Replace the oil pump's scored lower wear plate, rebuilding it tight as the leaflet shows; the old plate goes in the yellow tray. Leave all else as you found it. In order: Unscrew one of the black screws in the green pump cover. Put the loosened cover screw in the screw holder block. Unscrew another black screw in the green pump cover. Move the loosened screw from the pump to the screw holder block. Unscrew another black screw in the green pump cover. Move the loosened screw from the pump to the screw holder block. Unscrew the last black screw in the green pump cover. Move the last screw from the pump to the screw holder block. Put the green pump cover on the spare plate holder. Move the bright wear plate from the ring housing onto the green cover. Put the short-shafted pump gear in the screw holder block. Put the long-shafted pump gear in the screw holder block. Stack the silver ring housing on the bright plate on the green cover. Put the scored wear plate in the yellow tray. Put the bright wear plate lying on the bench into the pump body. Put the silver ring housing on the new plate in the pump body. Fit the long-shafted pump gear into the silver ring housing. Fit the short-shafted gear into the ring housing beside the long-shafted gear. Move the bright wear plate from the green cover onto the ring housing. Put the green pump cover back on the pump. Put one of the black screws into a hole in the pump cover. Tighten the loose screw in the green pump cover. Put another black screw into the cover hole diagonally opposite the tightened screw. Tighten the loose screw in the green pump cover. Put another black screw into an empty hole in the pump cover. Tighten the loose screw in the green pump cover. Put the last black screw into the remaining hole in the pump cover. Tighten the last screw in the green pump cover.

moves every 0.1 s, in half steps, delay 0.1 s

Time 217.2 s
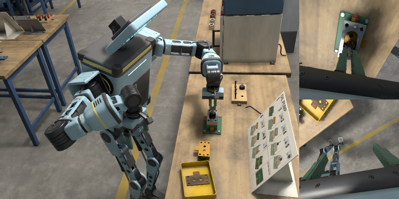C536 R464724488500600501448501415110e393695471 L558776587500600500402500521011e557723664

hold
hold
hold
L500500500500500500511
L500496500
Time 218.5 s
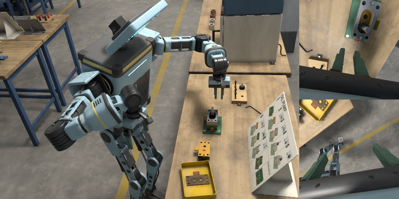C536 R464724488500600501448501415110e393695471 L571768602500600500402500521022e557718676

L569518584500502500500e484492559
L571518584e483490553
L571518584
L569520584
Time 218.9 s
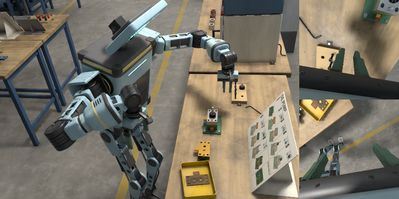C536 R464724488500600501448501415110e393695471 L588772624500600500402500522022e552717691

L571518582
L571518582
L569518584
L569518582500500498500
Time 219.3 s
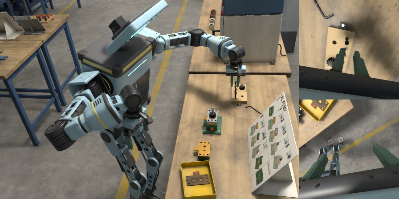C536 R464724488500600501448501415110e393695471 L601776640499600500402499522022e550717696

L565520576
L556526567e502500496
L539530544
L523528523
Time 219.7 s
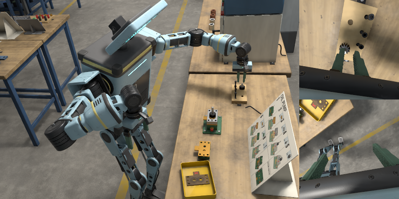C536 R464724488500600501448501415110e393695471 L615782657499600500402500522022e550718696

L509520509
hold
L500500500
hold
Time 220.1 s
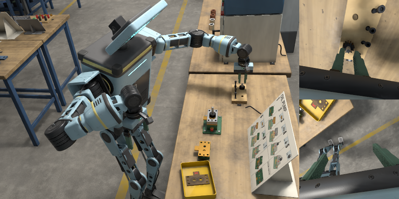C536 R464724488500600501448501415110e393695471 L616784658500600500402500522022e550719696

L500502500
L502514498
L504528498502500500500
L502530500
L500522500
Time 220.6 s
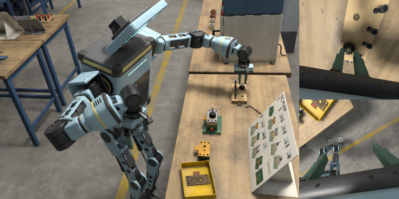C536 R464724488500600501448501415110e393695471 L616787658500600501402500522022e550720694

L500512500
hold
L500500500
hold
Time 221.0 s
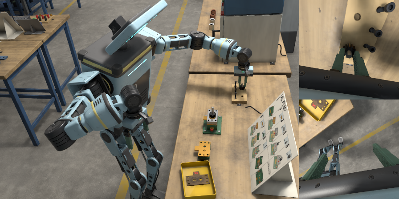C536 R464724488500600501448501415110e393695471 L616791658500600501402500522022e550721694

L500500500500500500478
hold
hold
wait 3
L500478500
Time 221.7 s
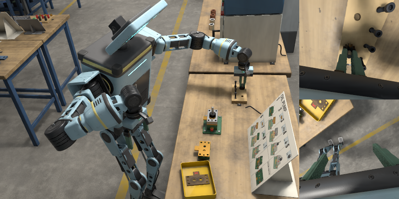C536 R464724488500600501448501415110e393695471 L616791658500600501402500522011e550721694

L498454500
L493428490
L483418479
L465422456
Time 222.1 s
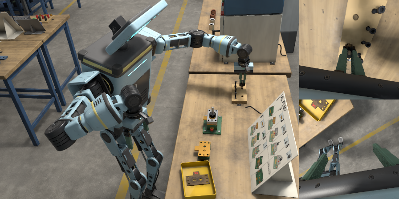C536 R464724488500600501448501415110e393695471 L616782657500600501402500522011e550718696

L450440437e502478504
L441458425e504484496
L435472418e507494488
L433478416e509498479
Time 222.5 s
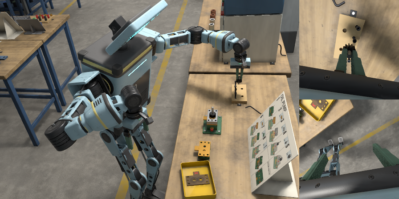C536 R464724488500600501448501415110e393695471 L604767642501600501402500522011e550713696

L433484416e512500473
L435478416
L433484416
L435478416
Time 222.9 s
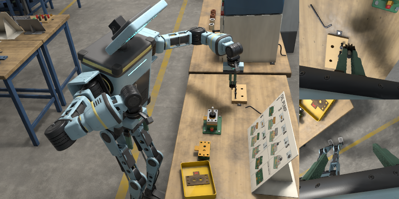C536 R464725488500600501448501415110e393695471 L590763624501600501402500522011e553713689

L433480416
L433482416
L435482416e516494437
L435480416e514490431
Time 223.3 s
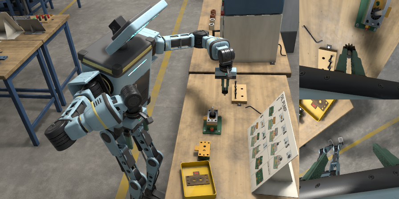C536 R464724488500600501448501415110e393695471 L577760607501600501402500521011e556714680

L433484416e510496427
L433490416e505500424
L437504422e503506426
L457536445e499518448
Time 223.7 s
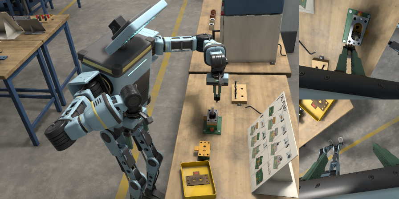C536 R464724488500600501448501415110e393695471 L563756588500600500402500521011e559713664

L478564471
L493560490
L498546498
L500524500
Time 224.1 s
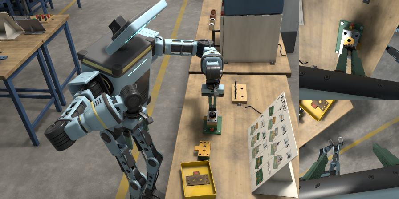C536 R464724488500600501448501415110e393695471 L557768580500600500402500522011e558719656

hold
hold
hold
L500504500498500500500
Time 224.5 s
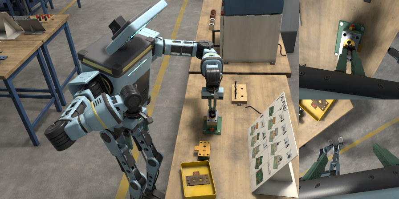C536 R464724488500600501448501415110e393695471 L557770580500600500402500522011e558720656

L500508500
L500516500
L500522500
L500526500
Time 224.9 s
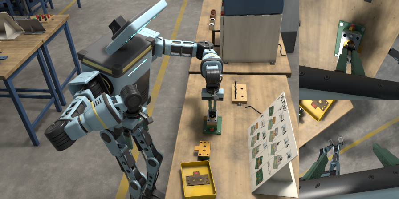C536 R464724488500600501448501415110e393695471 L557773580500600499402500522011e558721657

L500526500
L500522500
L500518500
hold
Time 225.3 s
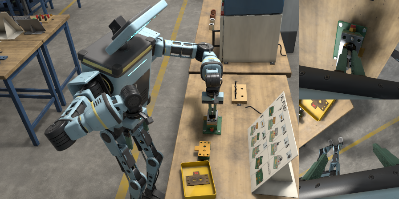C536 R464724488500600501448501415110e393695471 L557778580500600499402500522011e557724657

L500502500
hold
hold
L500510500
L500518500
